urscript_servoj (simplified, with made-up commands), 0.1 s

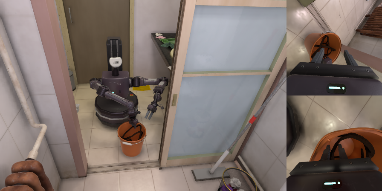R joints 107 -16 -119 71 -54 30 -125, 444 170 225, -7 14 -99, 79 62 3, 26. L joints 122 81 -108 110 -58 19 -8, 535 287 415, 48 -49 -73, 51 -52 69, 66. Torso joints 33. Camera 1818 22 1556, -82 13 -56, 13 99 4
right: servoj([1.8668, -0.2821, -2.0729, 1.2314, -0.9352, 0.5181, -2.1800])
right: rq_move(194)
left: servoj([2.1373, 1.4165, -1.8874, 1.9124, -1.0115, 0.3346, -0.1365])
left: rq_move(102)
set_torso([0.033])

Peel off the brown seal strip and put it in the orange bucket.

right: servoj([1.8848, -0.2780, -2.0604, 1.2401, -0.9450, 0.5287, -2.1765])
